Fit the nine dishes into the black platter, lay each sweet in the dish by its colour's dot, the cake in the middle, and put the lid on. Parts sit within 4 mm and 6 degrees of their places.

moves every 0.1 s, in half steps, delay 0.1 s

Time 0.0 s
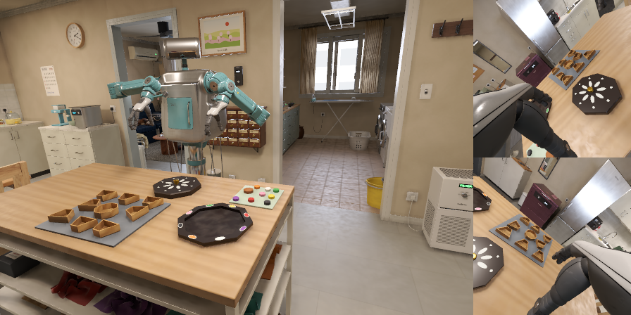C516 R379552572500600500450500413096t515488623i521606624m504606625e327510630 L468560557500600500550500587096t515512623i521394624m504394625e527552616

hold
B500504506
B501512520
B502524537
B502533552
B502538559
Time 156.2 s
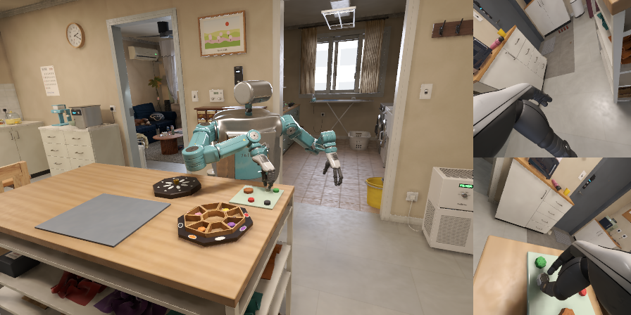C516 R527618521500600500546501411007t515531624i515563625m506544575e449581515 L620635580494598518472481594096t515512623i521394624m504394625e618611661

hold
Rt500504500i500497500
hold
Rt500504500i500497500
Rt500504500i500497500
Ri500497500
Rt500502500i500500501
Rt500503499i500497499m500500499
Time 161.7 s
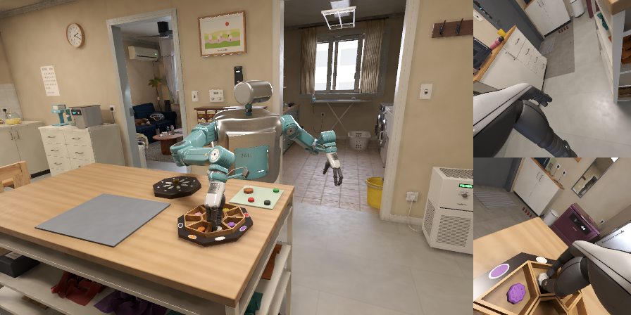C516 R477616437500600501466501406002t515535624i516560625m507544563e438576516 L620635580494598518472481594096t515512623i521394624m504394625e619611660

R500502500
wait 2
Rm500501500
R500502500t501505498i501495498m500500502
Rt500500499i500499499m500499507
Rt500496500i500502500
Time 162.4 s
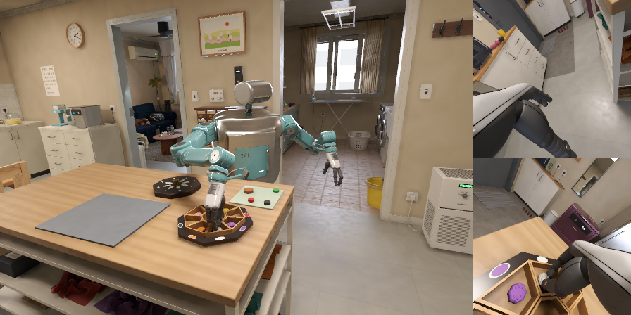C516 R477616437500600501466501406002t515535624i516560625m507545563e437576516 L620635580494598518472481594096t515512623i521394624m504394625e619611660

Ri500503501m499500508
R500496500t500496501
R500478500m500499503e497482500
R503458505500498500500t500499500m500500502
R520450524500488500500
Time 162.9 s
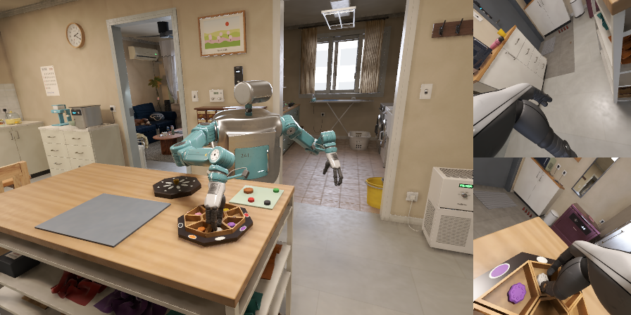C516 R477615437500600501466501406007t515531624i516563626m506543573e437575516 L620635580494598518472481594096t515512623i521394624m504394625e619611661

R543458545500474500500
R561474565500464500500
R571490578500460500500
R577498583500456500500
R577500583500456500500e490502502
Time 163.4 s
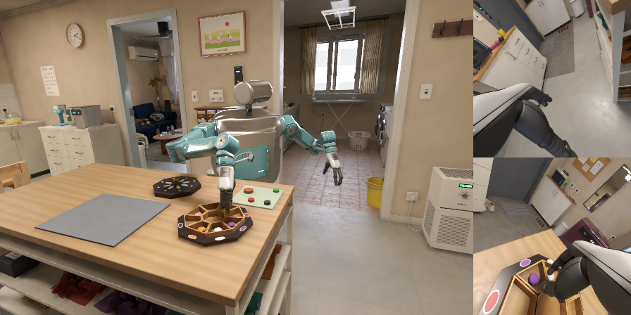C516 R488606450500600500489500401007t515531624i516563626m506543574e433573517 L620635580494598518472481594096t515512623i521394624m504394625e619611661

R579502584501456498500
R577500583503456500500
R577500583503454500500
R577502583501456498500
R572504576501460498500
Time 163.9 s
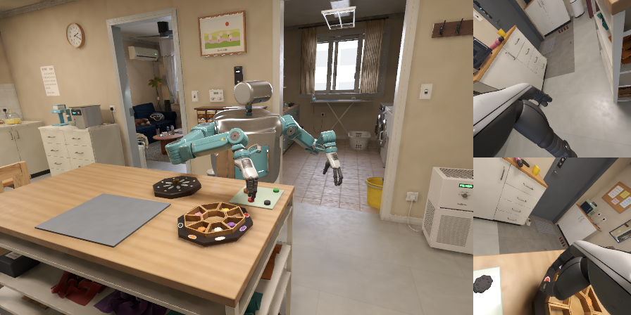C516 R509606472500600500529500404007t515531624i516563626m506543574e433574517 L620635580494598518472481594096t515512623i521394624m504394625e619611660

R562506566500464500500e522500495
R546514548500474500500
R529520531501484498500
R514516514503492500500
hold
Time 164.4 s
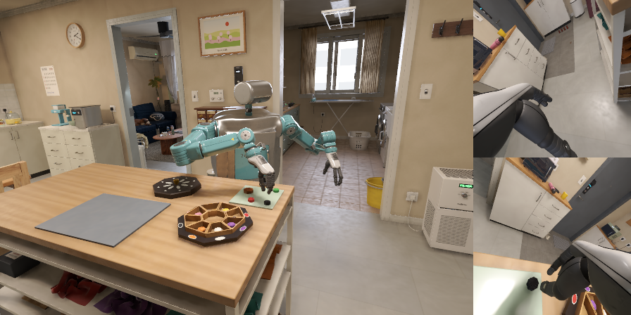C516 R523609487500600500554500416007t515531624i516563626m506543574e438576516 L620635580494598518472481594096t515512623i521394624m504394625e619611660

R500502500500500500500
hold
hold
R498516499
R497532497
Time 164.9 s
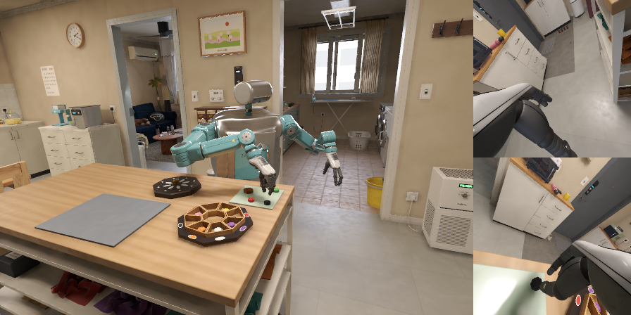C516 R523610488500600500555500417007t515531624i516563626m506543574e438577516 L620635580494598518472481594096t515512623i521394624m504394625e619611660

R498538499500498500500
R500530500
R500520500
R500512500
hold
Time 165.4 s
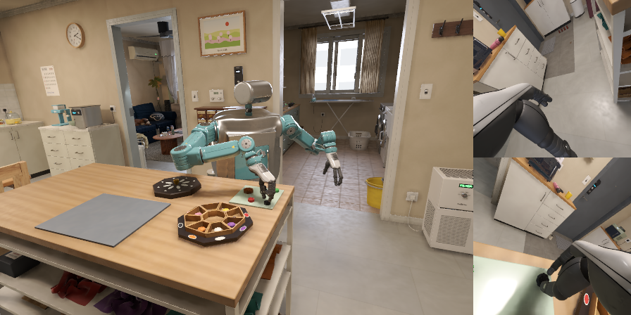C516 R523617488500600500556500417007t515531624i516563626m506543574e437581516 L620635580494598518472481594096t515512623i521394624m504394625e619611660

R500502500
hold
Ri499500499
hold
Rt500504500i500495500
Ri500497500
Rt500504500i501496500
Rt500504500i501495500
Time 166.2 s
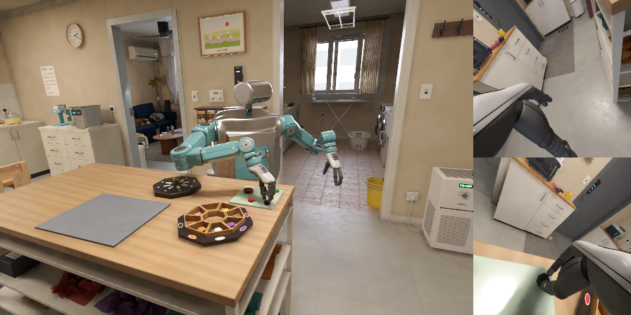C516 R523618488500600500556500417003t515533624i516560625m506544574e437581517 L620635580494598518472481594096t515512623i521394624m504394625e619611660

Rt500504500
Rt500501500i500499500
Rt500505498i500496498m500500499
Rt501509497i501492497m500500497
hold
Ri502491497m500500497
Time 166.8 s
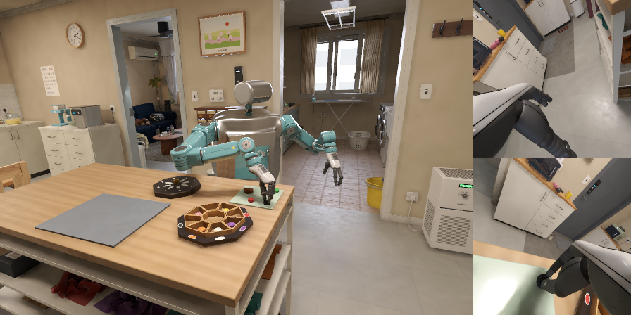C516 R523618488500600500556500417002t515534625i516558626m506544573e437581517 L620635580494598518472481594096t515512623i521394624m504394625e619611661

Rm500500497
Rm500500497
Ri501491497m500500497
hold
R500500500m500500497
R500496500
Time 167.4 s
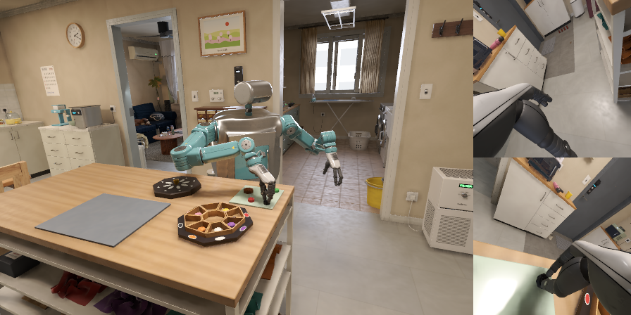C516 R523618488500600500556500417002t515534625i516558626m506544568e437581517 L620635580494598518472481594096t515512623i521394624m504394625e619611660

R500488500m500500497
R500478500
R495468496m500501497
R488462493500496500500
R464462481500490500500
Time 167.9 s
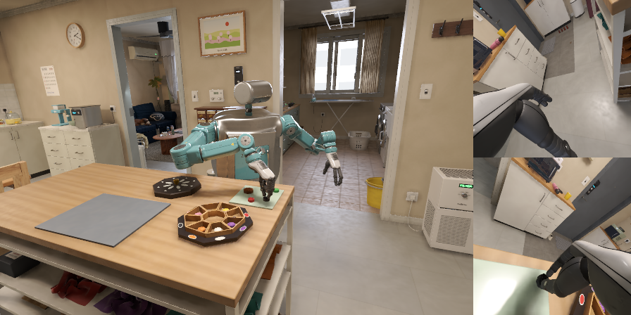C516 R522613487500600500556500417002t516534625i516558626m506545564e437579516 L620635580494598518472481594096t515512623i521394624m504394625e619611660

R440466469500484500500
R420480456500478500500e430486523
R411492451500476500500e429490527
R409498450500474500500
R409502450500474500500
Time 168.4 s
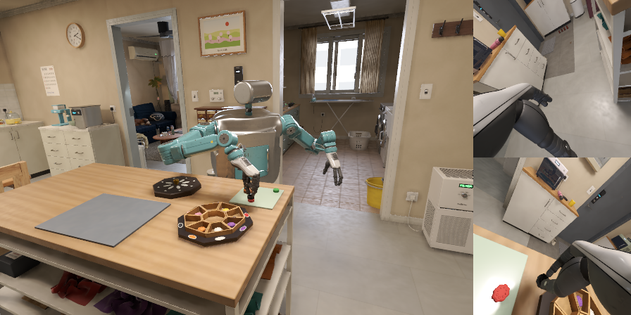C516 R504607477500600500570500428002t516534625i516558626m506545563e423575520 L620635580494598518472481594096t515512623i521394624m504394625e618611661

R409500450500474500500
R407500450500474500500
R407500450499474502500
R408500451499474502500
R409500450499474502500
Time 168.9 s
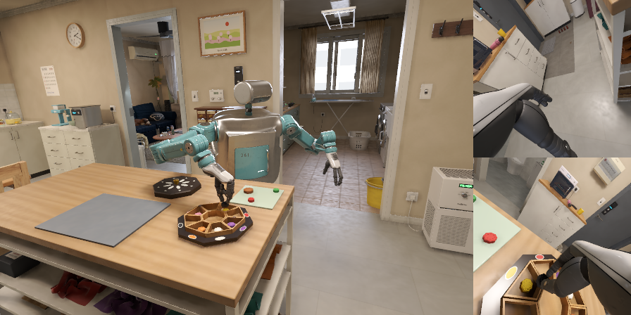C516 R480607464500600500585500447002t516534625i516558626m506545563e412576526 L620635580494598518472481594096t515512623i521394624m504394625e618611661

R411502451499474502500
R417502453499476502500
R427502459499478502500
R444510470500484500500
R462516480502488501500
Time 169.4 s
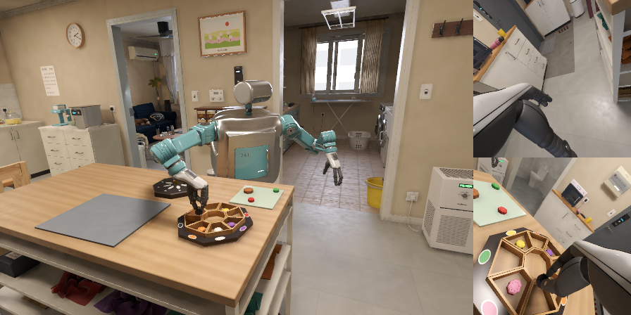C516 R459607452500600500594499466002t516534625i516558626m506545563e415575524 L620635580494598518472481594096t515512623i521394624m504394625e618611661

R480512489
hold
hold
hold
R498520499499502502500
R498538499e488510508
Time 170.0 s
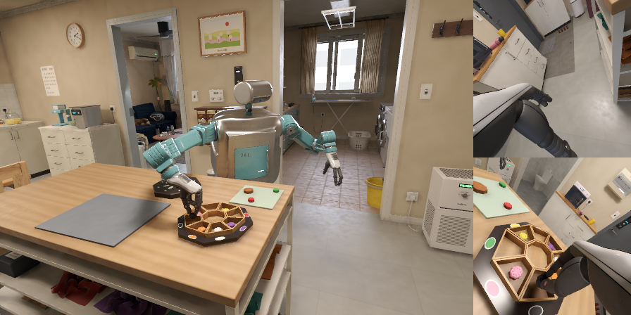C516 R455609450500600500595500469002t516534625i516558626m506545563e419574522 L620635580494598518472481594096t515512623i521394624m504394625e618611661

R497536500e491512508
R498524499498502499500e493510505
R500512500
R500504500500500500500
R500500500
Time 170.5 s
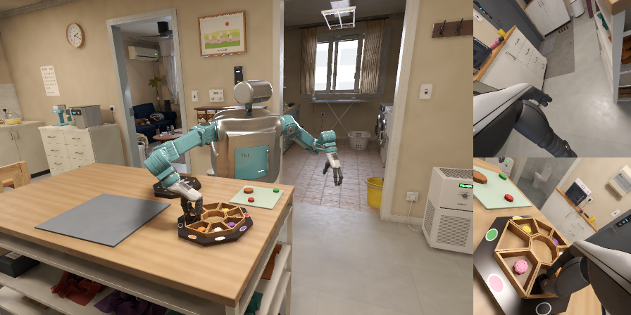C516 R455616450500600499595500468002t516534625i516558626m506545563e417577524 L620635580494598518472481594096t515512623i521394624m504394625e618611661

hold
hold
Rt500508497i501492497m500500501
R500502500t500504498i500497498m500500502
Rt500499500i500502500m500500506
Rt500498500i500504500m500499506
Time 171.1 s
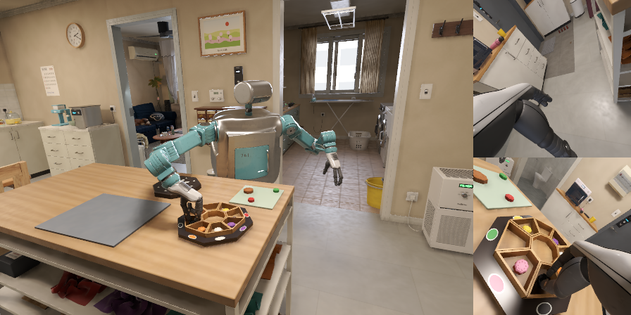C516 R455617450500600499595500468003t515534624i516559625m506545564e417577523 L620635580494598518472481594096t515512623i521394624m504394625e618611661

Rt500497500
R500496500m500500503
R500478500t500499500m500500502
R505460504m500500502
R526452521m500500502
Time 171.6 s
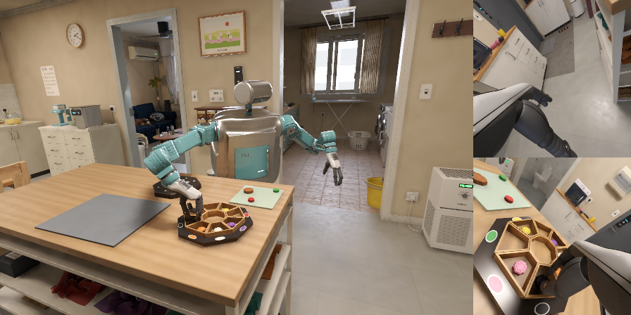C516 R455614450500600499595500468007t515531624i516562625m506544571e417576523 L620635580494598518472481594096t515512623i521394624m504394625e618611661

R550458543m500500502
R570474559
R583492569m500500502
R586500575
R586500575e487500510
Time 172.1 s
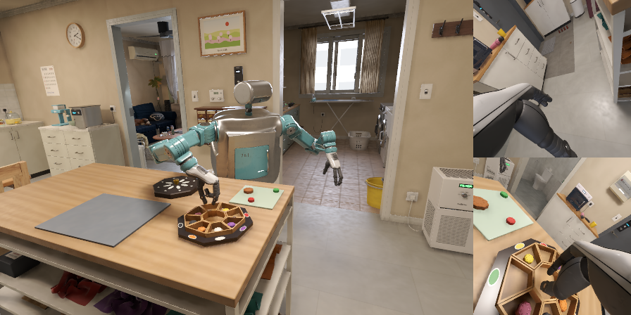C516 R471607464499600499595501468007t515531624i516562625m507544574e411576527 L620635580494598518472481594096t515512623i521394624m504394625e618611661

R586502575
R587502573501502498500
R587502573
R586502572
R580504567
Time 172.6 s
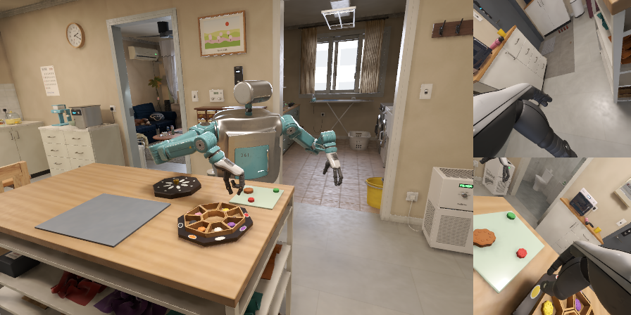C516 R494607483499600499594500467007t515531624i516562625m507544574e411576527 L620635580494598518472481594096t515512623i521394624m504394625e618611661

R570508559
R552516544e520502488
R533520529
R516514513
R505506504
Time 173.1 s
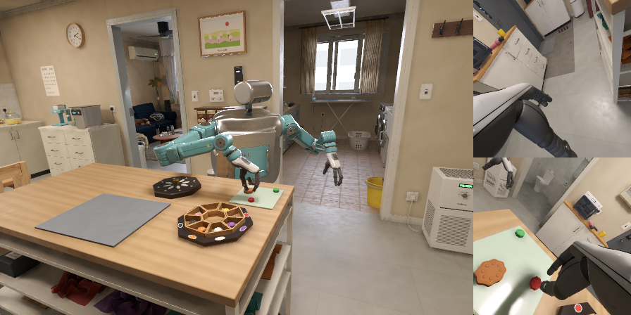C516 R508610495500600499594500467007t515531624i516562625m507544574e417578523 L620635580494598518472481594096t515512623i521394624m504394625e618611661

hold
hold
hold
R497516497
R497530497
R496534499
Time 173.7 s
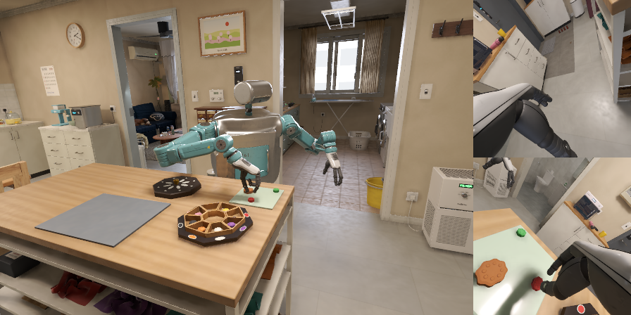C516 R507613495500600499594500467007t515531624i516562625m507544574e417578523 L620635580494598518472481594096t515512623i521394624m504394625e618611661

R497526500
R500518500
R500510500
hold
hold
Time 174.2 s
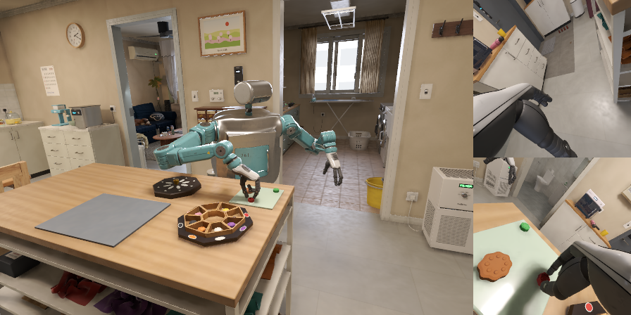C516 R507618495500600499594500467007t515531624i516562625m507544574e417581524 L620635580494598518472481594096t515512623i521394624m504394625e618611661

Rt500502500i500498500
Rt500505500i500496500
Ri500496500
Rt500504500i500495500
Rt500501500i500499500
Rt500503499i500496499m500499499
Rt500508497i501493497m500500497
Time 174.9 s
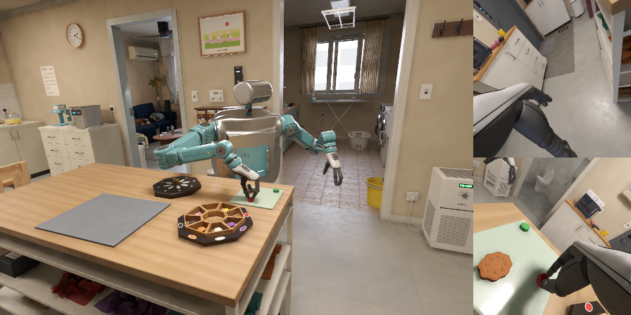C516 R507618495500600499594500467001t515535624i516559626m507544574e417581524 L620635580494598518472481594096t515512623i521394624m504394625e618611661

Rt501509497i502491497
Rm500500497
Rm500500497
Ri501491497m500500497
Rm500500497
hold
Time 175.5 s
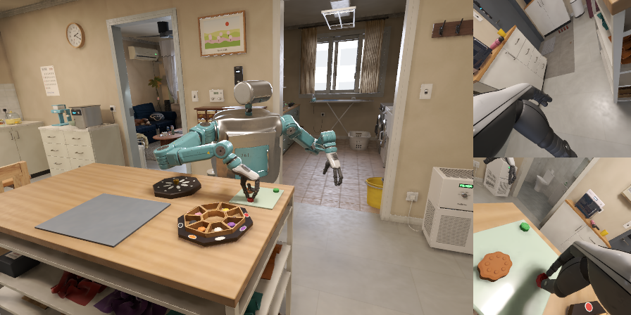C516 R507618495500600499594500467002t515535624i516559625m507544569e417581524 L620635580494598518472481594096t515512623i521394624m504394625e618611661

Rm500500497
R501500498
R501498498
R500492500m500500497
R500484500
R498474499
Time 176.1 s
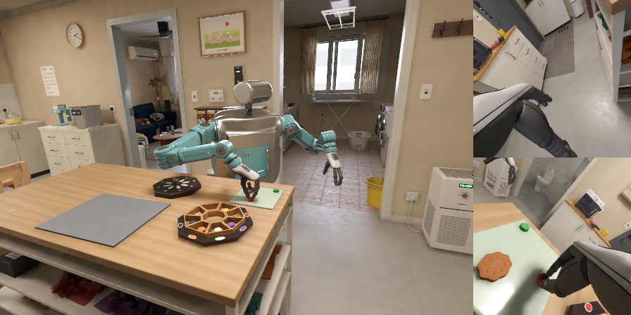C516 R507617495500600499594500467002t515535624i516559625m507544565e417581524 L620635580494598518472481594096t515512623i521394624m504394625e618611661

R498466493
R490462477
R478464454503498500500
R469472434
R463486421
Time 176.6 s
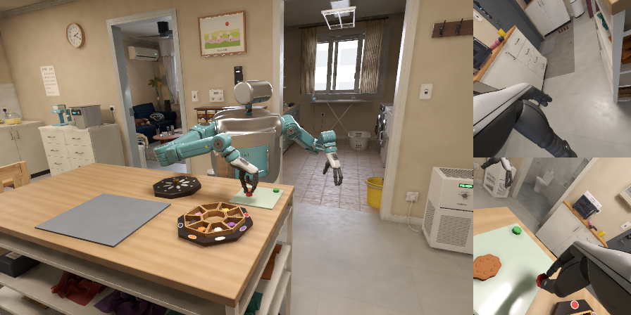C516 R505609490500600500595500468002t515535624i516559625m507544563e417578523 L620635580494598518472481594096t515512623i521394624m504394625e618611661

R461494415
R460498413499498502500
R461502415
R465504423
R471508438
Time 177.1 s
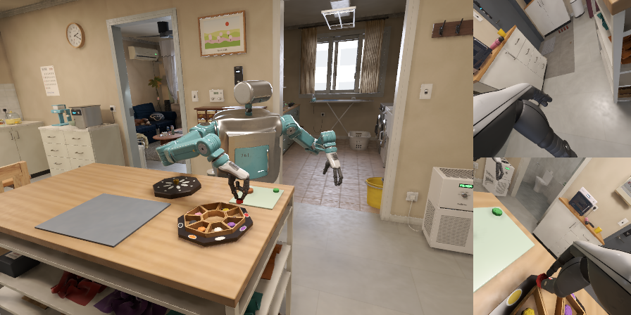C516 R495607469500600501595500469002t515535624i516559625m507544563e422577521 L620635580494598518472481594096t515512623i521394624m504394625e618611661

R478514457
R487514474
hold
hold
R500500500
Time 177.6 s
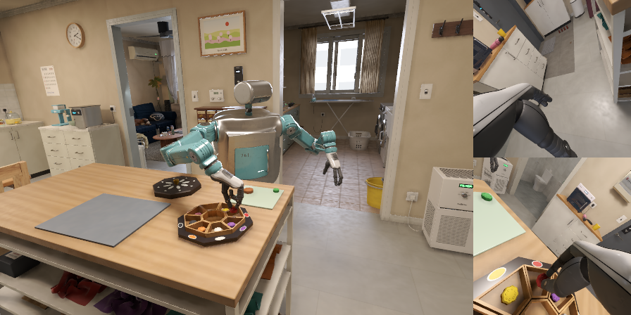C516 R490609458500600500595501469002t515535624i516559625m507544563e426577519 L620635580494598518472481594096t515512623i521394624m504394625e618611661

hold
R500504500
R503518500498498499500
R503534500e495510503
R500534500
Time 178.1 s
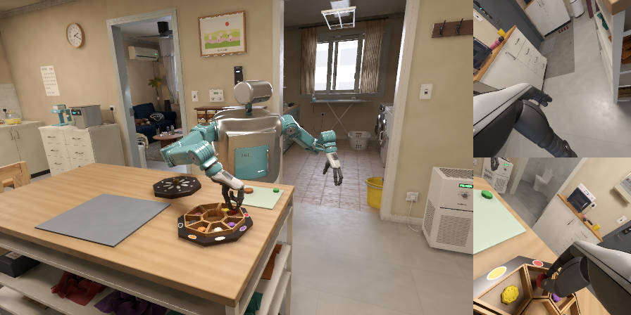C516 R491612458500600500595500470002t515535624i516559625m507544563e426577519 L620635580494598518472481594096t515512623i521394624m504394625e618611661

R498524499
R500512500
hold
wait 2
R500502500t500508497i501492497
Rt500503499i500497499m500499503
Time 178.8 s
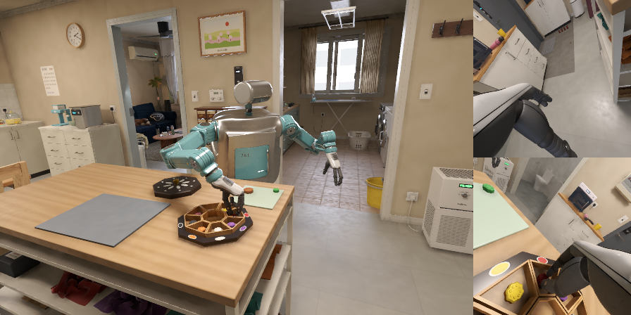C516 R491616458500600499595500470002t515535624i516559625m507544563e426579520 L620635580494598518472481594096t515512623i521394624m504394625e619611661

Rt500498500i500502500m500499508
Rt500497500i500503500m499500510
Rt500496500i500504500m499500507
R500496500t500498500i500502500m500501503
R500480500m500500502
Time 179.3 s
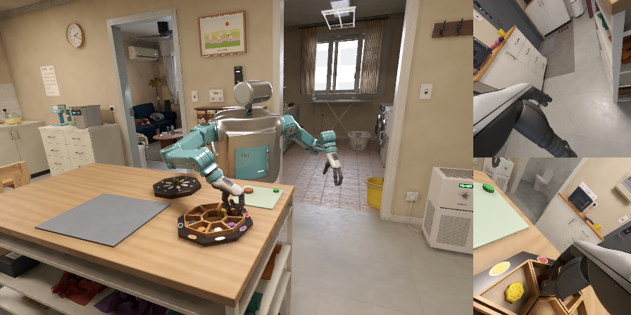C516 R491616458500600500595500470005t515532624i516562625m506543573e426579520 L620635580494598518472481594096t515512623i521394624m504394625e619611661

R503462503500502500500m500500501
R518454522500504500500
R533456545500508500500
R550472566500510500500
R561488577500512500500
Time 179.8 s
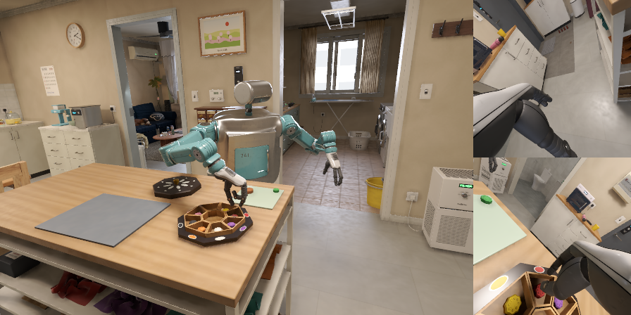C516 R494608463500600499594500467006t515531624i516562625m506543574e424576520 L620635580494598518472481594096t515512623i521394624m504394625e619611661

R566498581500514500500
R566500581501514498500e501494498
R564500583501514498500
R564500583501514498500
R566502584501514498500
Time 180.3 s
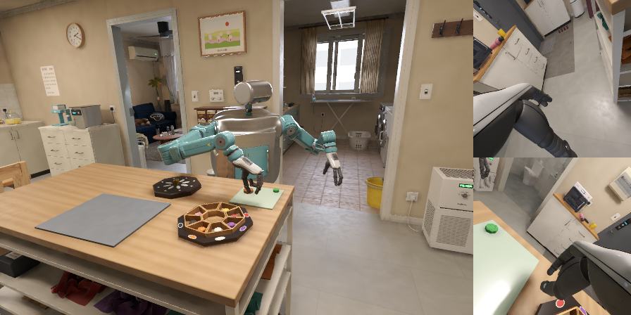C516 R510606484500600499590500456006t515531624i516562625m506543574e424575520 L620635580494598518472481594096t515512623i521394624m504394625e619611660

R564500583501514498500
R564500583502514501500
R564500580502512501500
R561504575501512498500
R551508567501512498500
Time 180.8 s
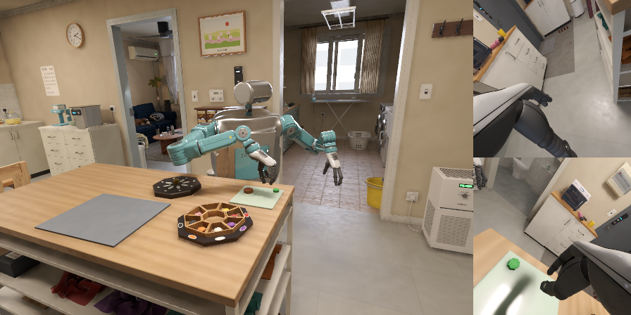C516 R527606506499600499584500445006t515531624i516562625m506543574e436575516 L620635580494598518472481594096t515512623i521394624m504394625e619611660

R538516549500508500500
R526520531500504500500e531504497
R511516514
R503506505
hold
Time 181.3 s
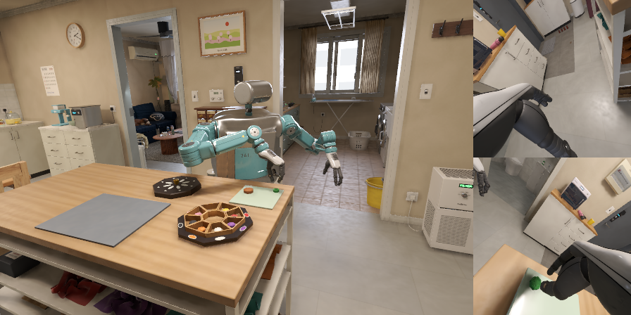C516 R536610517500600499580500440006t515531624i516562625m506543574e446576514 L620635580494598518472481594096t515512623i521394624m504394625e619611661

R500500500
hold
R500508500500502500500
R500524500
R502534501502502501500
R500532500
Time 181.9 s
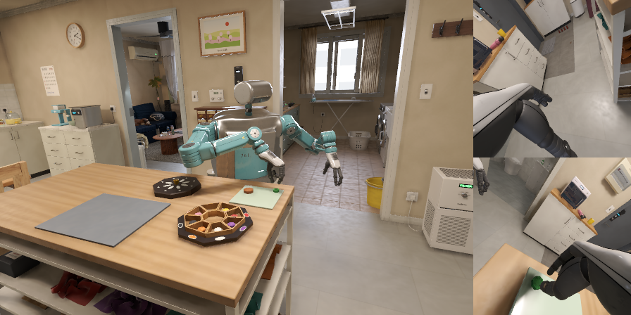C516 R536612517500600500579500439006t515531624i516562625m506543574e446578515 L620635580494598518472481594096t515512623i521394624m504394625e618611661

R500524500
R500514500
R500506500
hold
hold
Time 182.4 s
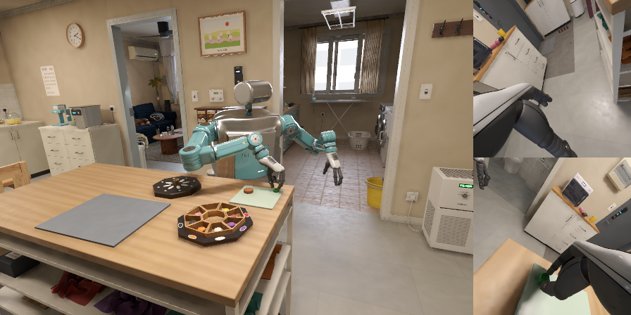C516 R536618517500600500579500439006t515531624i516562625m506543574e446581515 L620635580494598518472481594096t515512623i521394624m504394625e618611661

Rt500504500i500496500
hold
Rt500504500i500495500
Rt500504500i501495500
Rt499500500i500499500
Rt500504498i500496498m500500499
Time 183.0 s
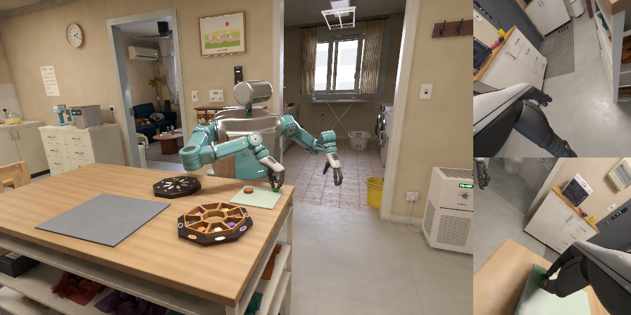C516 R536618517500600500579500439001t515535625i516559626m506543574e446581515 L620635580494598518472481594096t515512623i521394624m504394625e618611661

Rt501508497i501492497m500500497
Rt501509497i501491497
Rm500500497
Rm500500497
Rm500500497
Rm500500497
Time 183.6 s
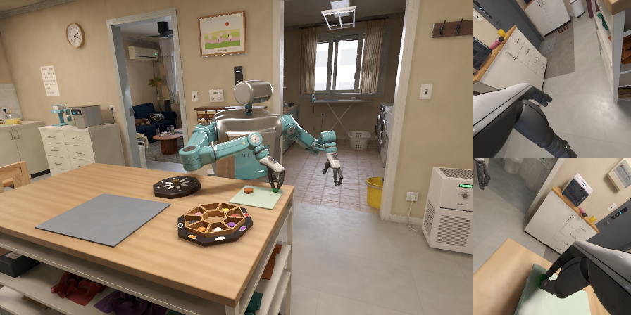C516 R536618517500600500579500439002t515534624i516558625m506544570e446581515 L620635580494598518472481594096t515512623i521394624m504394625e618611661

hold
Rm500500497
R500498500
R500496500m500500497
R500488500
R500480500m500501497
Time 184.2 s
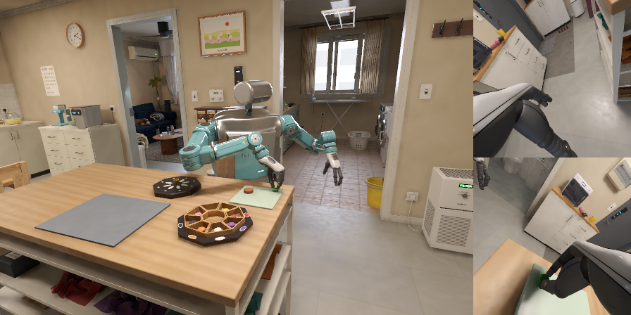C516 R536617517500600500579500439002t515534624i516558626m506544565e446581515 L620635580494598518472481594096t515512623i521394624m504394625e618611661

R495468496
R485460490
R462462474500502500500
R437468460e434478508
R421480449500504500500e414484518
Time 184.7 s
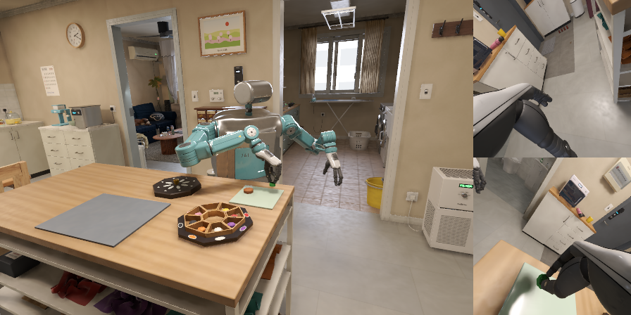C516 R531609514500600500579500438003t515534624i516558626m506545563e443577515 L620635580494598518472481594096t515512623i521394624m504394625e618611661

R413492442500504500500
R410498440500504500500
R407502440500504500500
R407500440500506500500
R407500440
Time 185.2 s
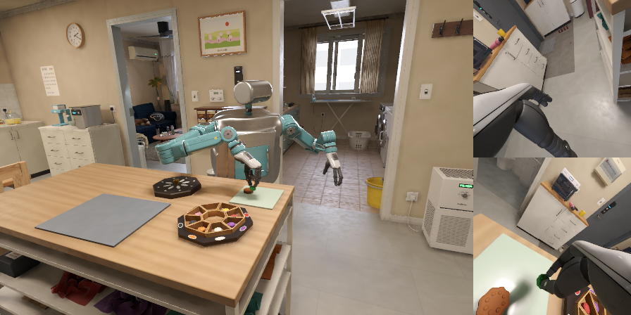C516 R507607498500600500576500435003t515534624i516558626m506545563e420575522 L620635580494598518472481594096t515512623i521394624m504394625e618611661

R410500440500504500500
R410500440499504502500
R407500440499504502500
R408500441500504500500e461488533
R416502445500506500500
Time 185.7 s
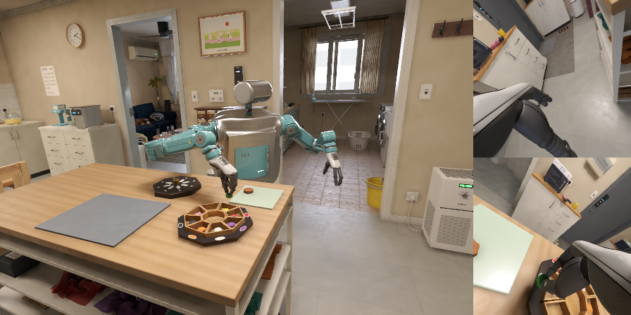C516 R483607482500600500574500433003t515534624i516558625m506545563e404575532 L620635580494598518472481594096t515512623i521394624m504394625e618611661

R425504452
R444512465
R463516475499502502500
R482512488
hold
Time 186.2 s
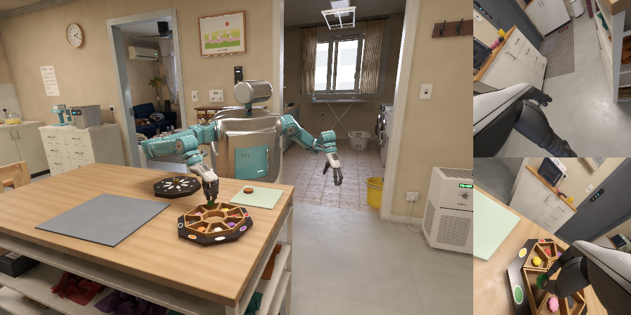C516 R468609472500600500572500431003t515534624i516558625m506545563e399574537 L620635580494598518472481594096t515512623i521394624m504394625e618611661

hold
hold
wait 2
R503498500501500498500
hold
hold
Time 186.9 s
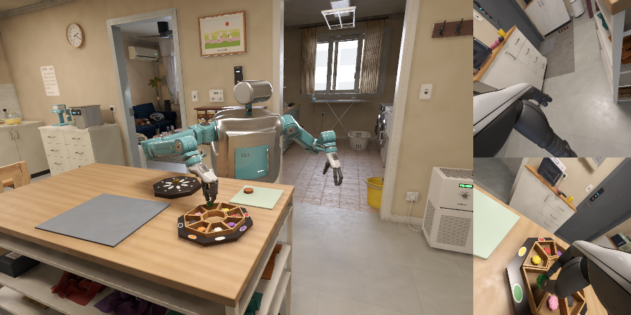C516 R468609472500600500572500431003t515534624i516558625m506545563e399574537 L620635580494598518472481594096t515512623i521394624m504394625e618611661

hold
R501512498500502500500
R503522497500504500500
R504528498502504501500
R503528500
R500522500
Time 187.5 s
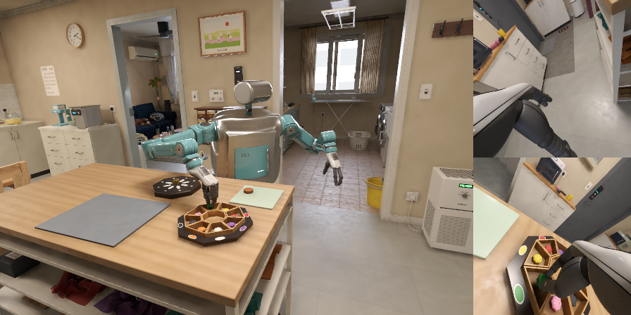C516 R469613472500600500570500429003t515534624i516558625m506545563e399575537 L620635580494598518472481594096t515512623i521394624m504394625e618611661

R500514500
R500508500
hold
hold
hold
